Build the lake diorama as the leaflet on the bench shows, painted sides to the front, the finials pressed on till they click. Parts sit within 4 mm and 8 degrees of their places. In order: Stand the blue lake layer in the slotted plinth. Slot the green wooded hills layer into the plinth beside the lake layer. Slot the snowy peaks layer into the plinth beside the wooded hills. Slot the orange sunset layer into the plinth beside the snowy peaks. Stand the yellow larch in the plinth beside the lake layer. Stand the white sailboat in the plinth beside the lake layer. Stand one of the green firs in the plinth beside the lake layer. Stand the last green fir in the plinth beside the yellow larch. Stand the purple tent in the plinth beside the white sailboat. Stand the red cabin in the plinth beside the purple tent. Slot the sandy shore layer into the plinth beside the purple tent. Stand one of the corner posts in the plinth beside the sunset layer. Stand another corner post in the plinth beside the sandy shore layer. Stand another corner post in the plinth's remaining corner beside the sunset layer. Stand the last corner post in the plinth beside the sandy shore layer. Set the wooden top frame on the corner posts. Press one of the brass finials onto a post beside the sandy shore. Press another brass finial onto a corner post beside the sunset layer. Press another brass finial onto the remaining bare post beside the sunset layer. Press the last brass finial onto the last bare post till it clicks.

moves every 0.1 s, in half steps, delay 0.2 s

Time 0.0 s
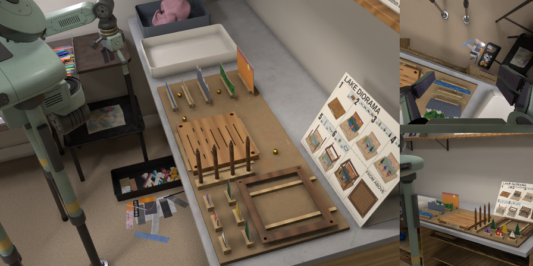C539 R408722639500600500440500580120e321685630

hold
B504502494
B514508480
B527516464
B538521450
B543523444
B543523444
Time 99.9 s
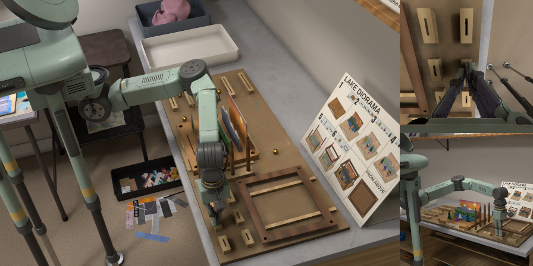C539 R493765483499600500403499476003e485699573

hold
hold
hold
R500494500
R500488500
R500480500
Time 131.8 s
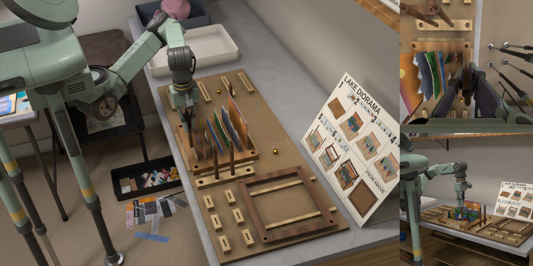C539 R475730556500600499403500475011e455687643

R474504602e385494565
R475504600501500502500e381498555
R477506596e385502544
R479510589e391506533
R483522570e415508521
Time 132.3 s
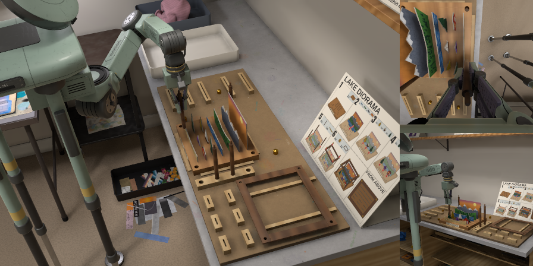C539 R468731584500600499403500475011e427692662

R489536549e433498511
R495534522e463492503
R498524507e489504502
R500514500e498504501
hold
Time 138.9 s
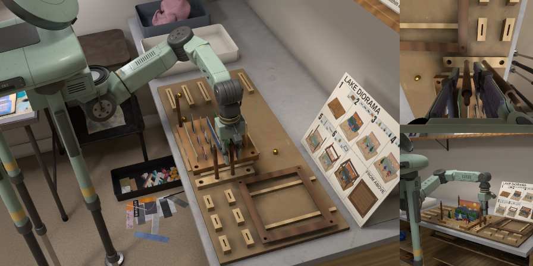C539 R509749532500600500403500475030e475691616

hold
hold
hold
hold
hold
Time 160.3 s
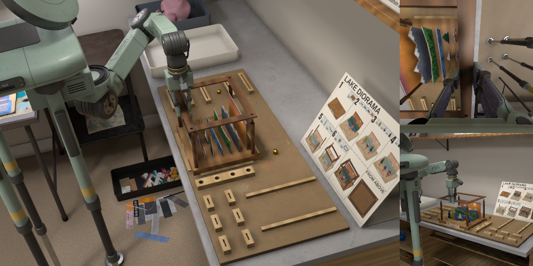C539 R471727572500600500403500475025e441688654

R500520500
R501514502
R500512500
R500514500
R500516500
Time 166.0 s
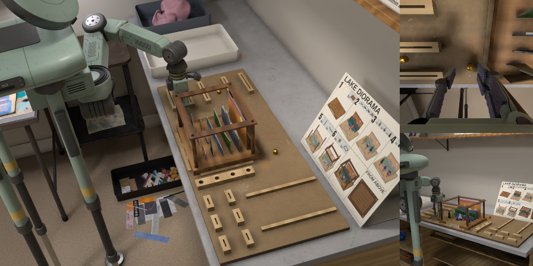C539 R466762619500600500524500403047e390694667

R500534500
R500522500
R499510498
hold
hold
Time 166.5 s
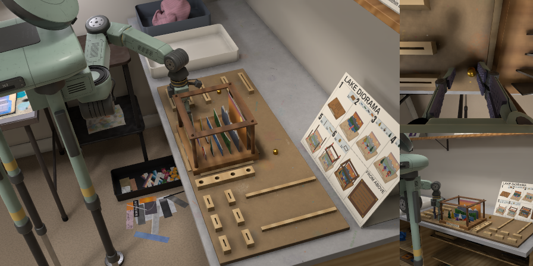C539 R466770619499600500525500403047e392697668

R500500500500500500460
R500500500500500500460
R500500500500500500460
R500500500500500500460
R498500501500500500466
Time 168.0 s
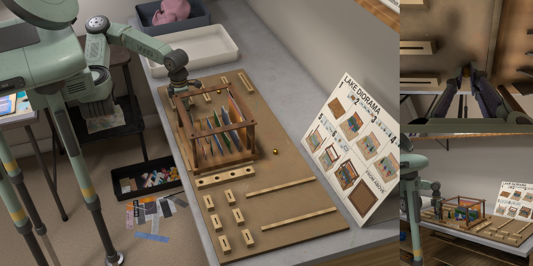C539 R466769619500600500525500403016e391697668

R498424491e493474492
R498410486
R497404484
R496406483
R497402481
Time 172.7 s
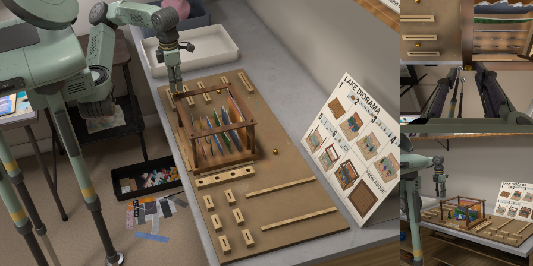C539 R464720602500600500524500403045e401681663

R498536581490504498500e434548515
R498548586490504498500e424540507
R495552583490502498500e428526499
R498558584490502498500e438536501
R498558584492504497500
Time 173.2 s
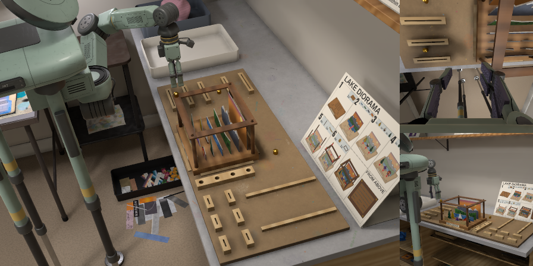C539 R463729623502599489521489403061e386694667

R497556579492504497500
R497558582490504498500e466544500
R497558579490504498500e469520495
R497556574492502497500e479526497
R499554554495502497500e487536500
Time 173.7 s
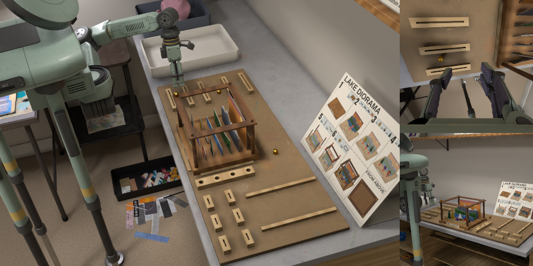C539 R462745645503598479517478404061e374707667

R499552533e496530501
R500540513500500500500
R501526504
R500512500
hold
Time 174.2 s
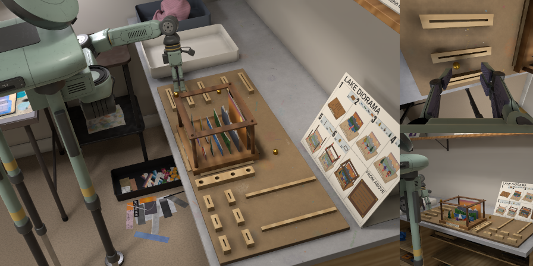C539 R462759656504596474516474405061e370714667

hold
hold
R500516500
R500532500
R500536500
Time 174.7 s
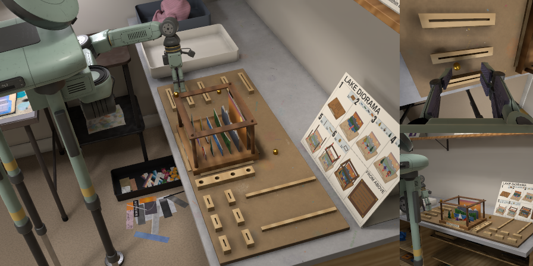C539 R462760656504597475516474405061e370715667

R502532496
R503520482
R505506469
R506500464
R506500458
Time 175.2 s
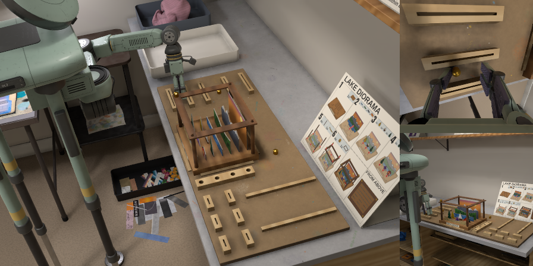C539 R462768653504597475516474405061e370719667

R506500458
R507500459
R507500459501500502500
R506502464506500500500
R505504472517500501500
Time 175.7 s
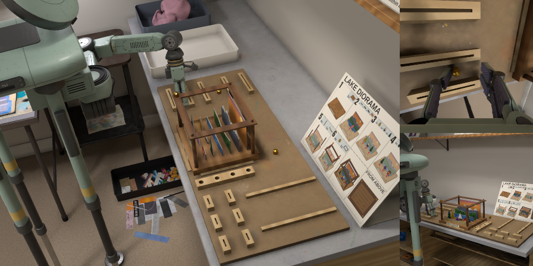C539 R464768642504597475516475405061e372718668

R503506479527500503500
R503508485531500505500
R502506487528500505500
R501502492515500503500
R500500497
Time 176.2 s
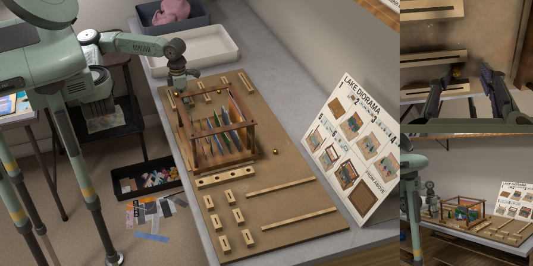C539 R465769635501600496516496401061e379710669

hold
R500500500500500500460
R500500500500500500460
R500500500500500500460
R500500500500500500460
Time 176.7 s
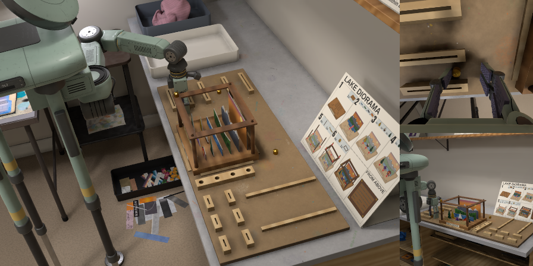C539 R465769635500600501516501401058e382707669

R500500500500500500460
R500500500500500500461
hold
hold
hold
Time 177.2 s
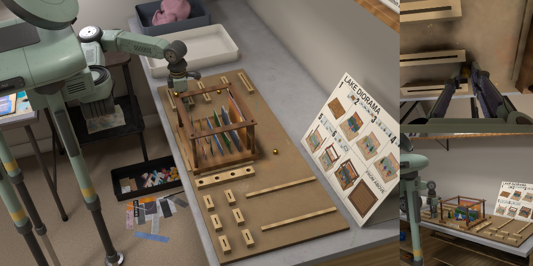C539 R465769635500600501516501401017e382707669

hold
hold
hold
R502494499
R502476499
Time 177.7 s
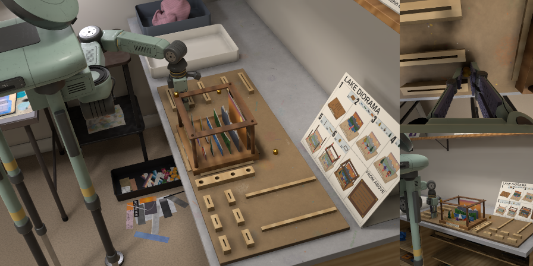C539 R465769635500600501516501401016e382707669

R502458499
R512444492
R528436486
R546434479
R557432475
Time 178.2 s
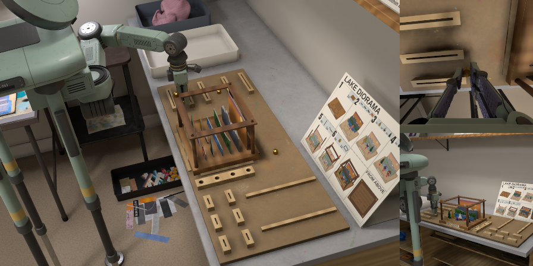C539 R467759633500600501516500401016e383703669

R563428469
R565426468
R563428469
R563428469
R568434468
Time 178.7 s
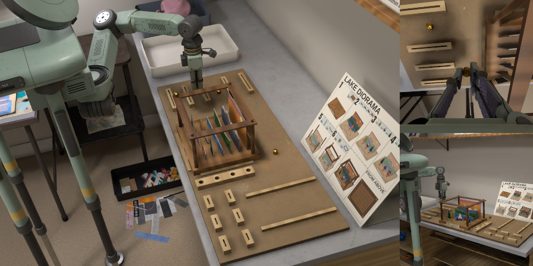C539 R484739626500600500516500401016e402691667

R571438466
R572446464
R573456466
R562476471
R543496479
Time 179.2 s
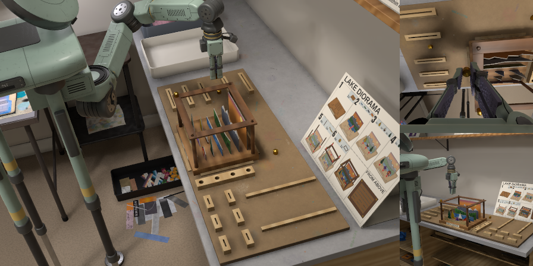C539 R503722617499600500516500401016e423681658

R523512490
R510520497
R503516500
R500506500
hold
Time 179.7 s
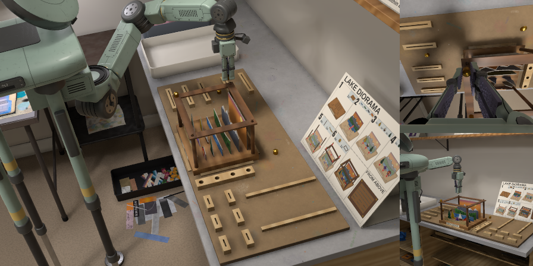C539 R512723613500600501516501401016e433679654

hold
R508508501
R514516501
R508518501e510516502
R503516500
R500516500
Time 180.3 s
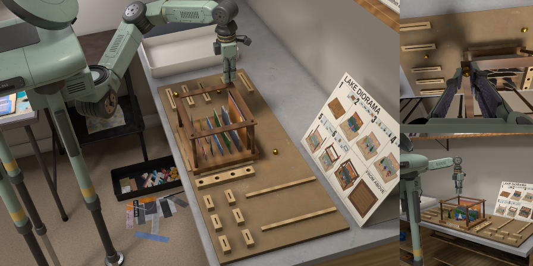C539 R513725613500600500516500401016e434681654

R500520500
R500520500
R498522501
hold
R503520503498500501500
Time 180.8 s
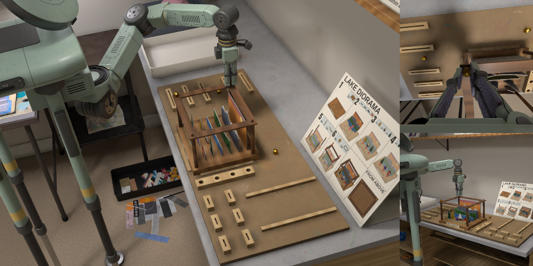C539 R513728613501600501516501401016e435683655

hold
hold
hold
hold
R498504501
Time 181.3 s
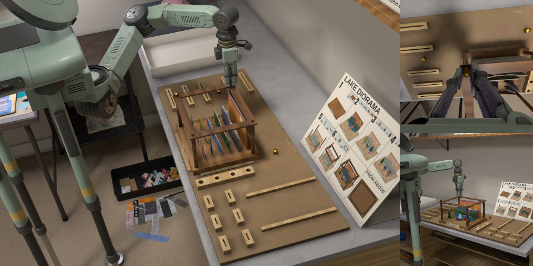C539 R513729613501600500516500401016e435684655

R498496501
R500494500
R500494500
hold
hold
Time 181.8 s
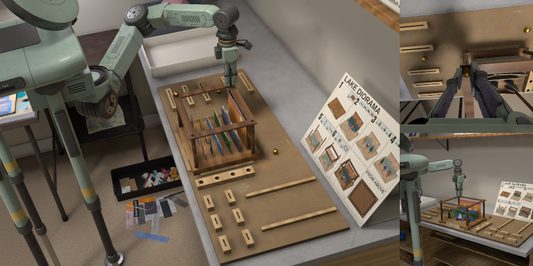C539 R513729613500600500516500401016e435684655

R500502500
R500504500500500500512
R500504500
hold
hold
R500496500
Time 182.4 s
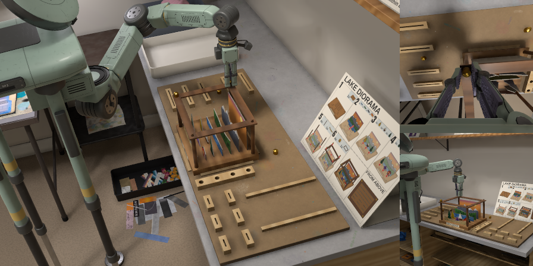C539 R513729613500600500516500401025e435684655

R500478500
R500458500500500500505
R500452506500502500500
R497460515500506500500
R493486538501512502500
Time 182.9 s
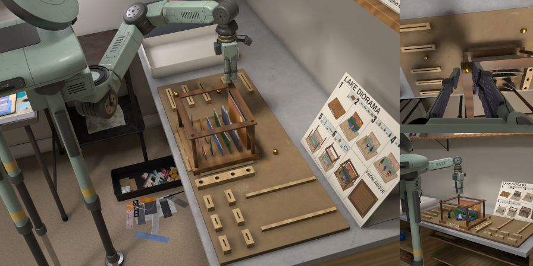C539 R513723613500600500516500401031e435682654

R488512560500518500500
R483538575500524500500
R481556579500526500500
R483566581500526500500
R484570577500524500500
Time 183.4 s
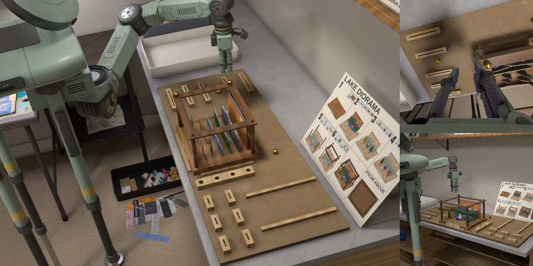C539 R510725628500600500500500400033e429684658

R484574577501524502500
R484572577501524502500
R483570575500524500500
R483568570502524499500
R488566553502518499500
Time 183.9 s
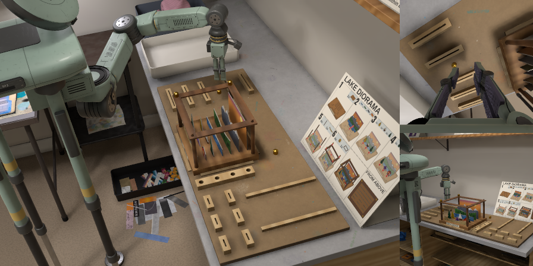C539 R506745649500600500476499403033e419697666

R495560534500510500500
R497544515
R498530504502502499500
R498514501
R500504500
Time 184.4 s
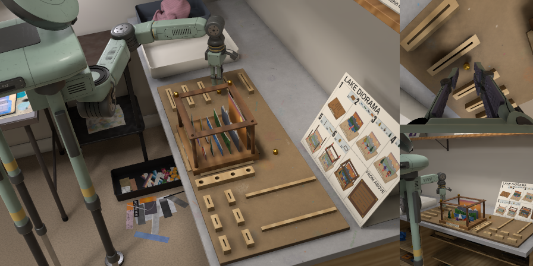C539 R503760660500600500465500406033e414707669

hold
hold
R500520500
R498538501498498501500
R498540501
R500528500
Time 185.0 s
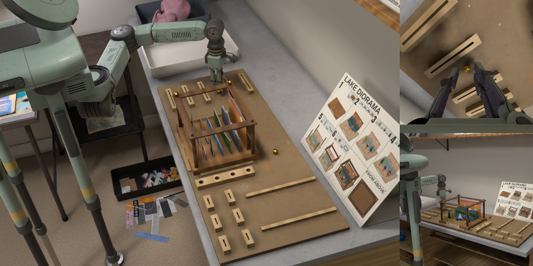C539 R503764660500600500464500407033e414709669

R499516498
hold
hold
R500500500500500500467
hold
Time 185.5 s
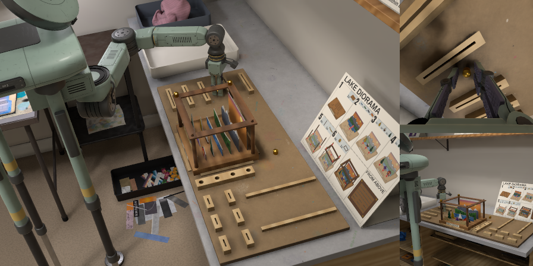C539 R503770660500600500465499406033e413712670

hold
hold
hold
hold
hold
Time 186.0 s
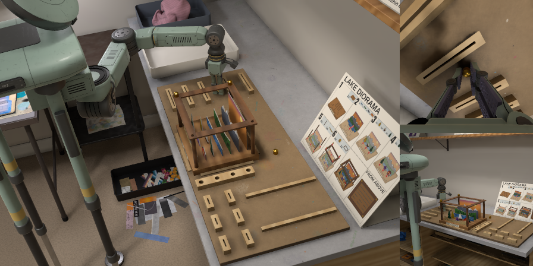C539 R503770660500600500465499406017e413712670

hold
hold
R500498500
R500492500
R500472500
R502452496
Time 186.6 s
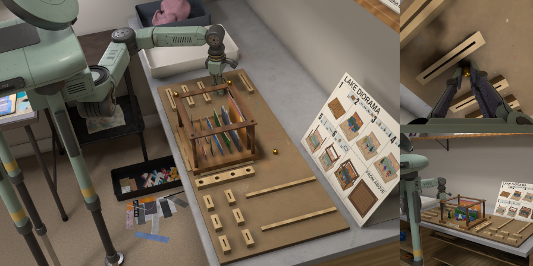C539 R503770660500600499465499406016e413712670

R506436476
R510424457
R513420441
R515416432
R514416430
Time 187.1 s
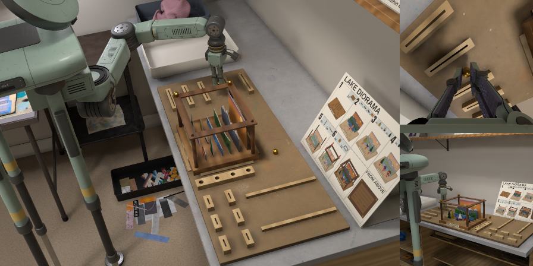C539 R504756655500600500465500406016e415705668

R515420432500500500500
R517418430e540460476
R517422430
R518430423
R518442413
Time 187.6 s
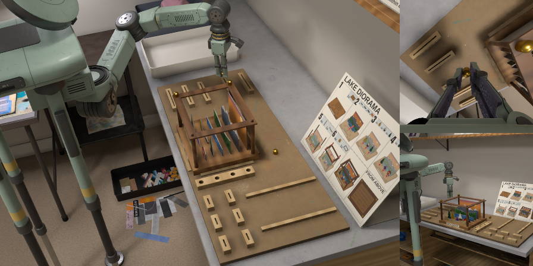C539 R508732636500600500465500406016e425692663

R520460406
R523476401
R525488394
R524494393
R522496394
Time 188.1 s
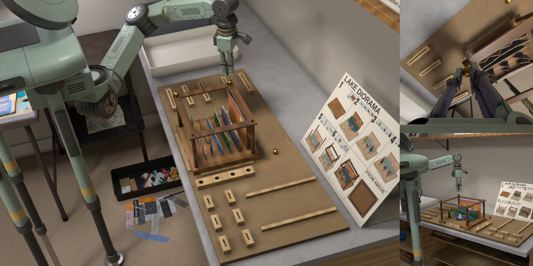C539 R514719612500600500465500406016e438683653

R523496395
R525496394
R524496393
R523498395
R522500400
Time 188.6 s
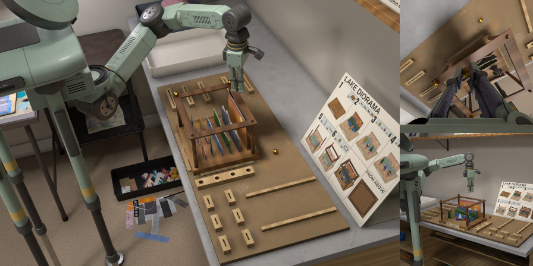C539 R521717582499600500465500406016e454678638

R519512418499502498500
R515524437
R507528468
R502526490
R500516500
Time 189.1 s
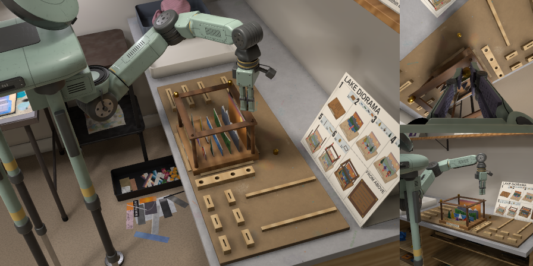C539 R526720558500600500465500407016e466678622

hold
hold
hold
R507508496
R515516493
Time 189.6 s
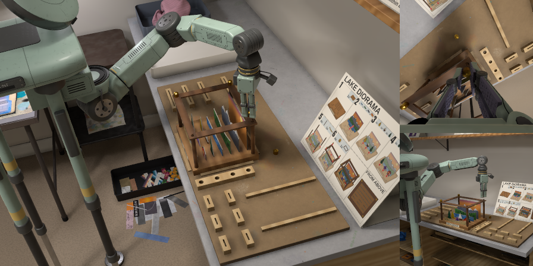C539 R526723556500600500464500407016e467679622

R510520494
R503518497
R500518500
R500520500
R500520500
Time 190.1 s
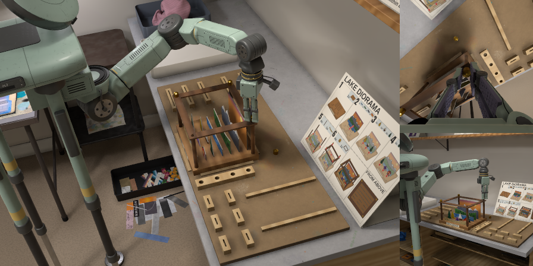C539 R528727555500600500464500407016e468681621

R500522500
R501522502
R501520502501500502500
hold
hold
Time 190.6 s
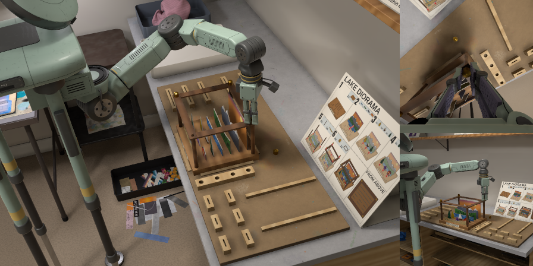C539 R528729555501600500465500407016e469682622

R501506502
R501496502
R500494500
hold
hold
hold
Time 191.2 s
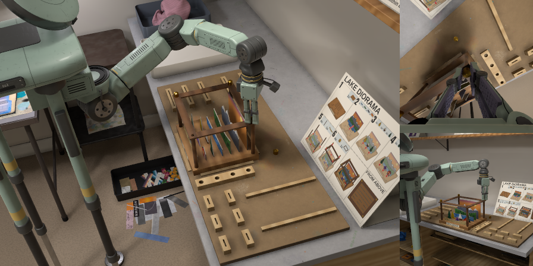C539 R528729555500600500465500406016e469682622

hold
R500496500
hold
hold
hold
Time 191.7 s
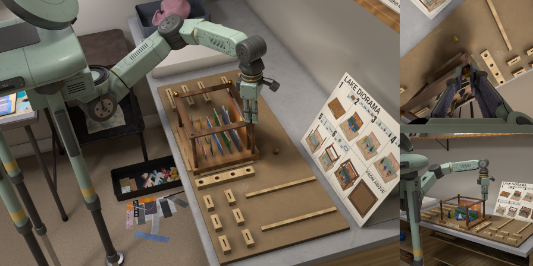C539 R528728555500600500464500407016e469682621

R500504500
R500508500500500500512
R500506500
R498502501
hold
hold
